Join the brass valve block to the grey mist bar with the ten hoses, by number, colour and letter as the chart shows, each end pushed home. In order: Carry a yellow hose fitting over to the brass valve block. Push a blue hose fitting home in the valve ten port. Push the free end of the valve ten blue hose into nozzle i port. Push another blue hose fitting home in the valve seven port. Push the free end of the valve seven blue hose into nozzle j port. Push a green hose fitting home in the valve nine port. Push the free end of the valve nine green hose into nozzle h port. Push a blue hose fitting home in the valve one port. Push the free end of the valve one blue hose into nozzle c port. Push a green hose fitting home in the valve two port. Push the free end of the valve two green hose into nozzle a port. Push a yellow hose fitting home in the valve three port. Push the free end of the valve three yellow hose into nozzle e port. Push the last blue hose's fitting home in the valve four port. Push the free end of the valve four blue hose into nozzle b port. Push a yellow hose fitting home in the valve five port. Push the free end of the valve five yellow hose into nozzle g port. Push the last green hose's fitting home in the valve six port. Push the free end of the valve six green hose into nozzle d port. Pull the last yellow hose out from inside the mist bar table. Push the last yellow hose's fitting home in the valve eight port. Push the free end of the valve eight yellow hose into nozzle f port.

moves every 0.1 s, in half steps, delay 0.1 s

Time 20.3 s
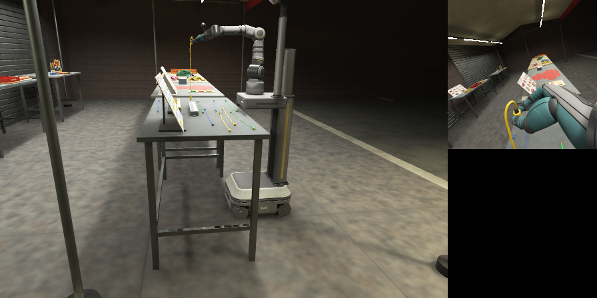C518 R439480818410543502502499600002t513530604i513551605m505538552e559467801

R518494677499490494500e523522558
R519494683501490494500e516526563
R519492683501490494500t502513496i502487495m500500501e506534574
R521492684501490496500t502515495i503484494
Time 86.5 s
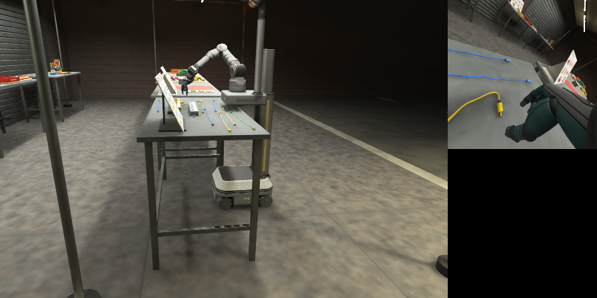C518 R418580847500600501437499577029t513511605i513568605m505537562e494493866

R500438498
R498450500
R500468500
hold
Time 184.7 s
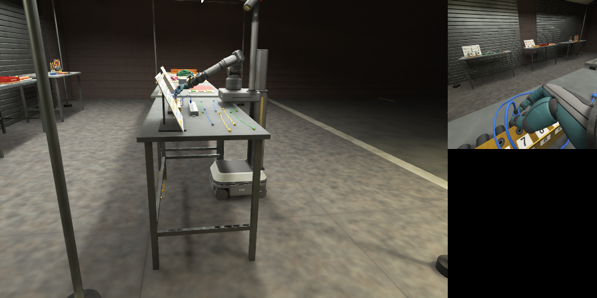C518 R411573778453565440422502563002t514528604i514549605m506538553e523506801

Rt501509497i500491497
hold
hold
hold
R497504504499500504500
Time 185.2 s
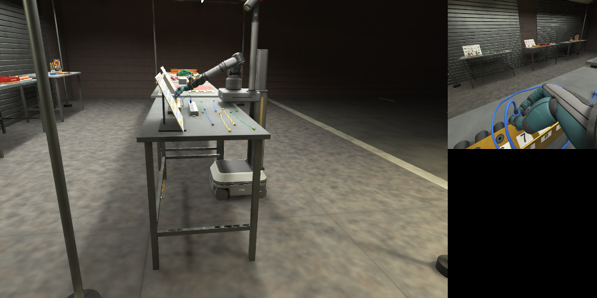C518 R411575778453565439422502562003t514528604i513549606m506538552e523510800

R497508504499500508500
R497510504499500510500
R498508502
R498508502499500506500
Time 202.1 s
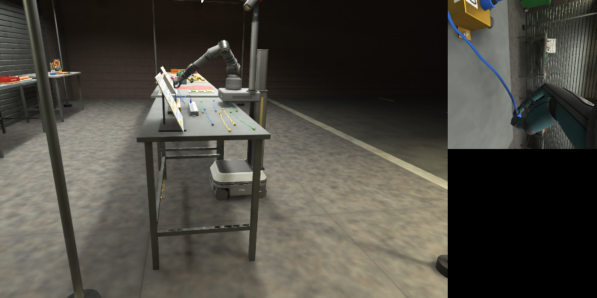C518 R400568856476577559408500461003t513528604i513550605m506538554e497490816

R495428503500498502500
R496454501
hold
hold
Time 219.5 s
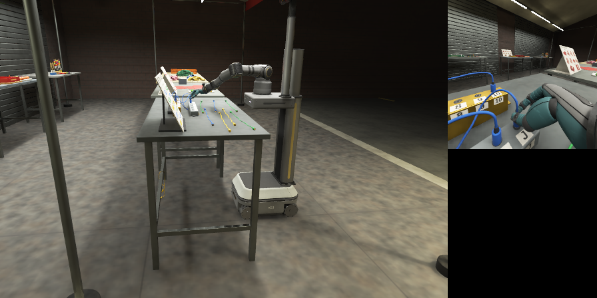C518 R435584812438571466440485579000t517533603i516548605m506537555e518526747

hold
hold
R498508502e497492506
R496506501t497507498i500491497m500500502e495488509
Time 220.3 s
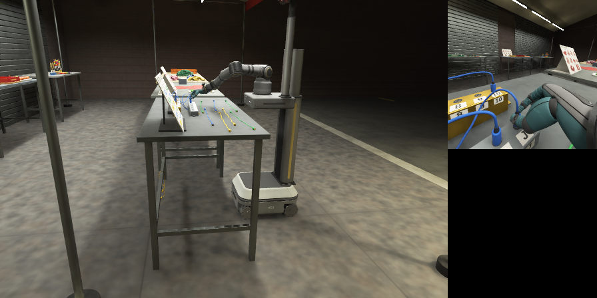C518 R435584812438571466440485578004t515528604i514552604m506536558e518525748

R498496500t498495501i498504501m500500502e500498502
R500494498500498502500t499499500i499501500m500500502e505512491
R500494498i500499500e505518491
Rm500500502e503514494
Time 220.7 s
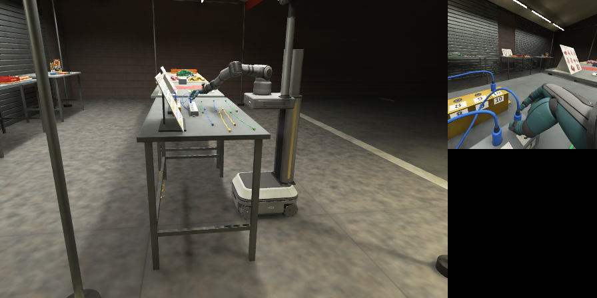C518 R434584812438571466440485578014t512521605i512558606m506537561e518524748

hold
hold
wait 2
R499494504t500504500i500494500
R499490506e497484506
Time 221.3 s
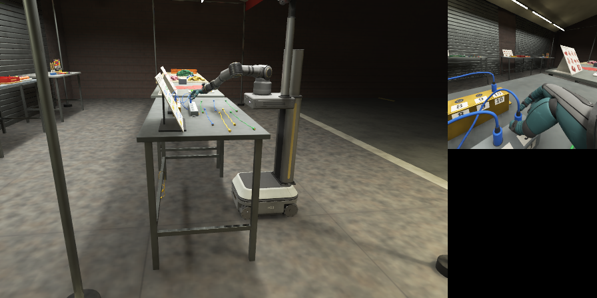C518 R435584812438571466439484578013t512521604i513557605m506536562e518526747

Rt500504500i500494500
R499494506t501504500i501494500
Rt500503500
R500498502t500503500
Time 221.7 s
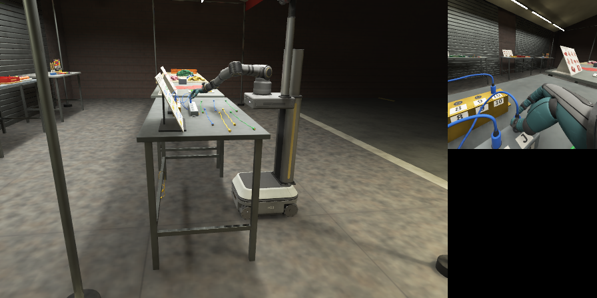C518 R434583812438571466439484578005t513526604i513551606m506536562e518524748

Rt500504500
Rt500501500i500497499
R500502500t500502499i500495498m500500498
R500506500i501495498m500500497e497494506
R500510500t500503499i501495499e500506498
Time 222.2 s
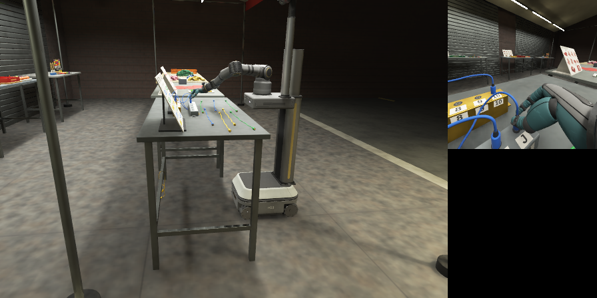C518 R434582812438571466439484578001t513529604i513547605m506536562e518524748

R500512500m500500497e500514498
Re503522492
hold
hold
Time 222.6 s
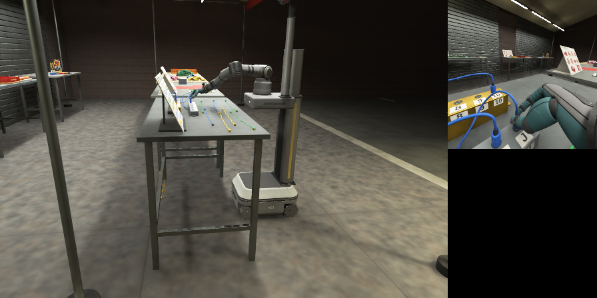C518 R435583812438570466439484578000t515529604i514546605m506537559e518525748

hold
hold
R498510502t499507498i501492497m500500499
R497510504t499512496i502487495m500500498
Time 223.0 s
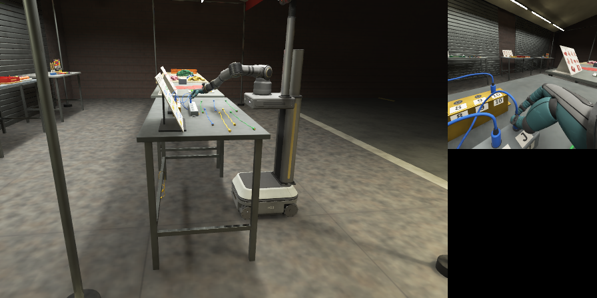C518 R435583812438570466439484578000t515529604i514546605m506537558e518526748

R497514504500500498500t499515495i502484493m500500497
R498516502
R498518502499500496500i501485493m500500498
R498518502t497514495m500501498
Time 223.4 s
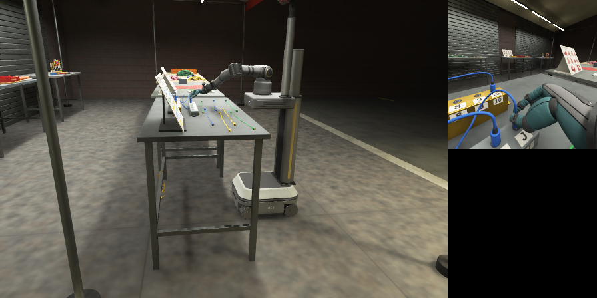C518 R435584812438571466439485578000t518530604i520544605m506537555e518526748

hold
hold
hold
hold
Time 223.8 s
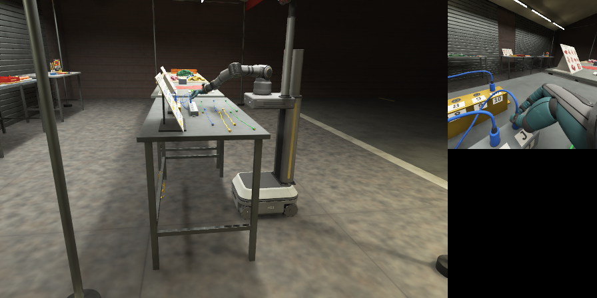C518 R434585813438571465439486578000t517530604i514544605m506538553e517526748

R501506496i503486494m500500499e500488502
R501500494t497508497i502492496m500500501e502478500
Rt496499499i500503499m500499504
R501500496t496492500i499511500m500500506
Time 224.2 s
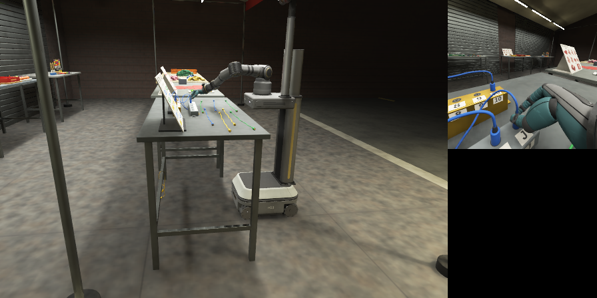C518 R435584812439571465439486578000t516530604i514546605m506538554e517525748

Rt496491501i498511500m500499504
Rt497490501i499511500m500500502e500488502
R500496500502500502500t499496501i499504501m499500502e503506494
R498494498e506516489
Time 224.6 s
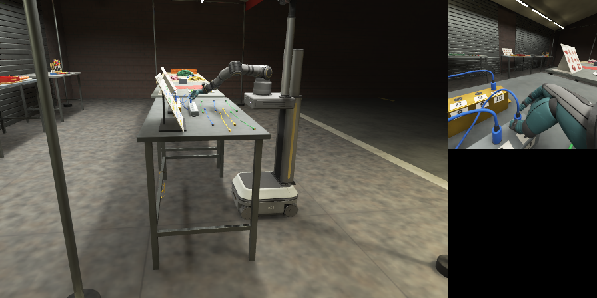C518 R435585812439571465439486578012t513522604i513556605m506537559e517524749

Rt500501500i500499500m500500502e508524485
Rm500500502
hold
Rm500500502
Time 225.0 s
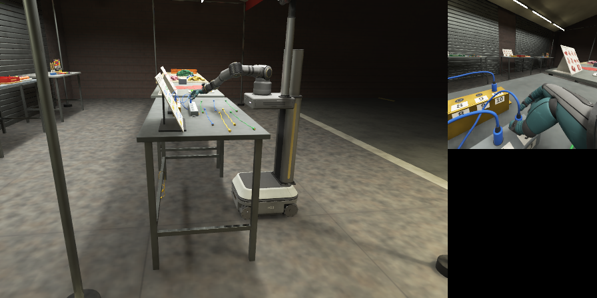C518 R434584811438571466439485578013t512521604i513557605m505537561e518526747

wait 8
R502498502
hold
R504496503
R506494503
R511488506e499478504
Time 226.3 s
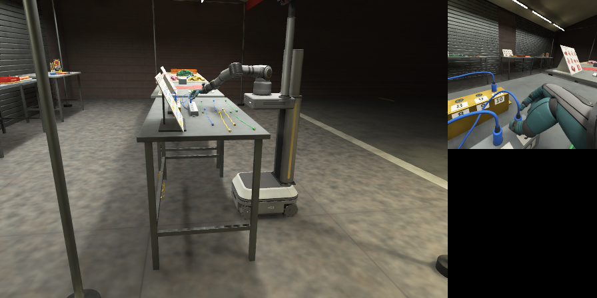C518 R435584812438571466439485578013t512521604i513558605m505537562e518526747

R519474507e501458506
R534436503e513414506
R548396493e537384494
R558360476e567366482
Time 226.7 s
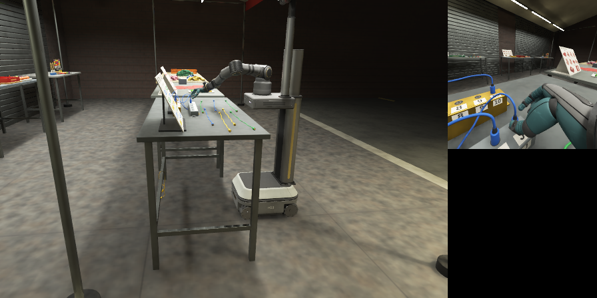C518 R437580812438571466439484578013t512521604i513558605m505537562e519521747

R566344463500500500500e597362472
R570336454
R573336448
R575340447
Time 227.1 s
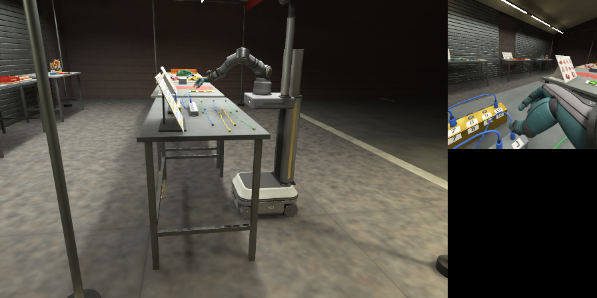C518 R445561809438571466439484578013t512521604i513558605m505537562e531501744

R575352447e669412495
R568382452e649444494
R559418460
R541458472
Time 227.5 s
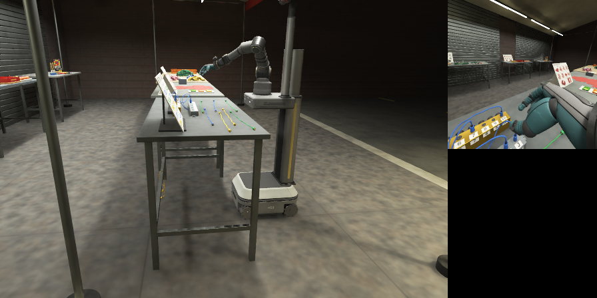C518 R456537800438571466439484578013t512521604i513558605m505537562e556485742

R525486482
R512500490
hold
hold
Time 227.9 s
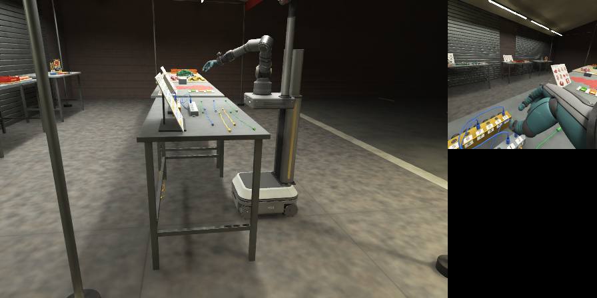C518 R463530796438571466439484578013t512521604i513558605m505537562e565485741

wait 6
R498500500
R499498496500498498500
R498496486501494496500
R502492474501488494500
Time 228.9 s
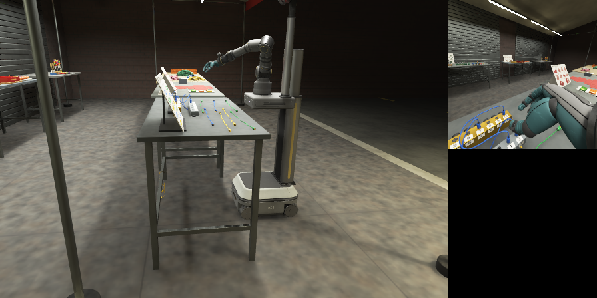C518 R463530795438571466439484578013t512521604i513558605m505537562e565485740

R504490460501482492500e528484516
R510488447502476488500e537476524
R515488440504470484500e546470533
R520486434507466481500e549468540
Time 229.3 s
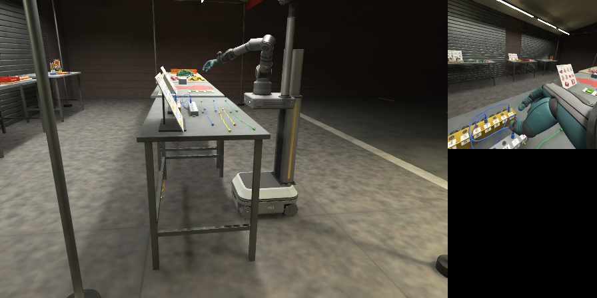C518 R464529791442573463434485574013t512521604i513558605m505537562e569483742

R526488433510462477500e551466548
R534488436512460474500e552464556
R539492443517460470500e551462566
R543494456521460469500e545460576
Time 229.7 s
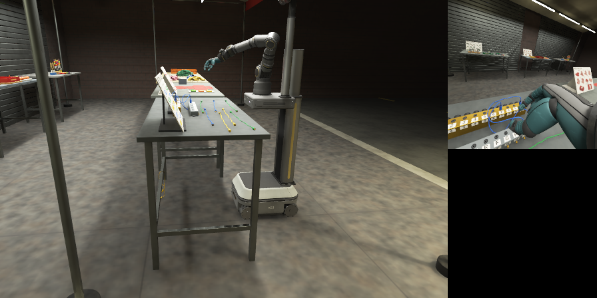C518 R469527779460581457419491558013t512521604i513558605m505537562e577478749

R545500470527460468500e536460582
R543506486531462466500e527462587
R538512502537464467500e515466591
R530516519543466468500e502468591
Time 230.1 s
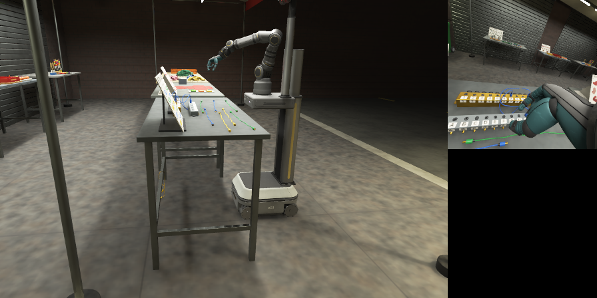C518 R476527773479589460409498542013t512521604i513558605m505537562e583472760

R519518533549468471500e489472587
R509522546553470474500e476476581
R496522552556472476500e467480574
R483520556560474481500e458484566
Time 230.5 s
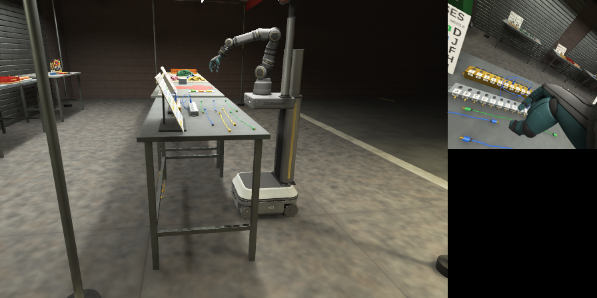C518 R481529776500598479403506525013t512521604i513558605m505537562e583468774

R473518557563476485500e451488555
R461512555564478491500e447490545
R454506550563478497500e447494532
R447500543561478501500e446496522
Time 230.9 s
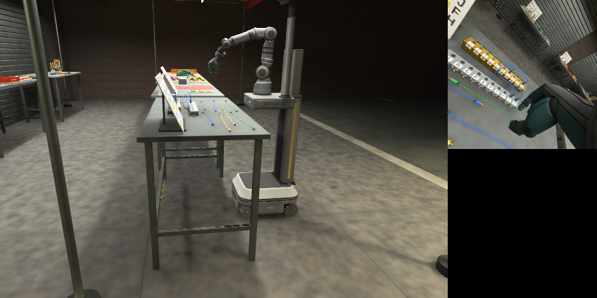C518 R479533786511598514401509513013t512521604i513558605m505537562e576465783

R444496534558478505500e450498513
R444492526554478506500e452500507
R447490516547480507500
R452488509539482508500
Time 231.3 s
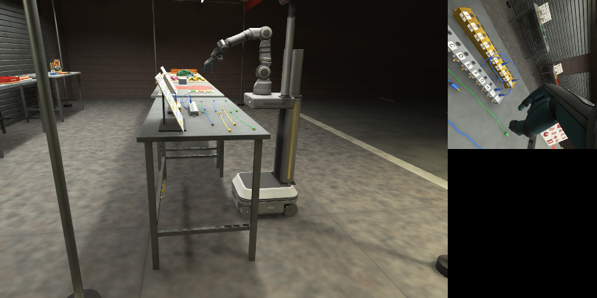C518 R472533793508591541400506505013t512521604i513558605m505537562e568465786

R459488504533486509500
R469490501525488508500
R478492501517492507500
R488494500510494503500
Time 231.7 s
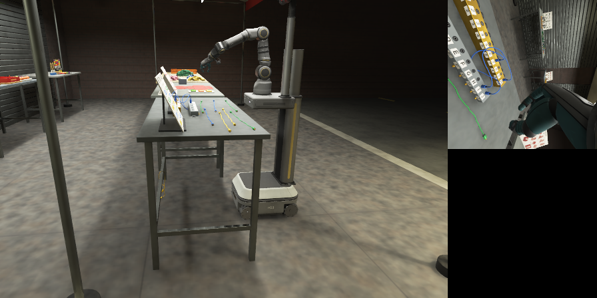C518 R464530795499579561400501497013t512521604i513558605m505537562e563465786

hold
hold
hold
R497492510
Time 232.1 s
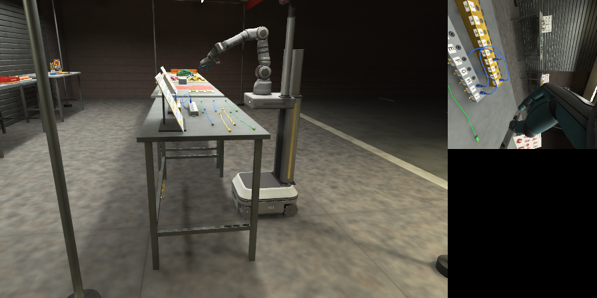C518 R462530795496577564400500494013t512521604i513558605m505537562e562465785

R494490523
R488506565
R482532605
R477562638
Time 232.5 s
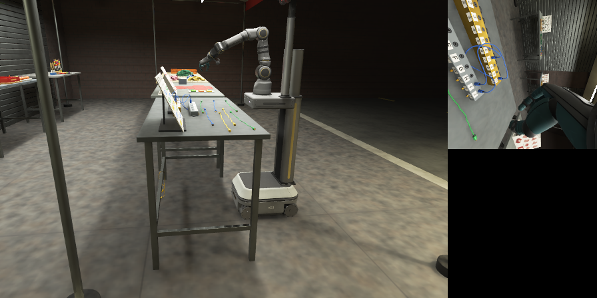C518 R462529797496577564400500494013t512521604i513558605m505537562e562465786

R475584650
R477602654
R477610652e413524515
R477616650500500500500e400534517
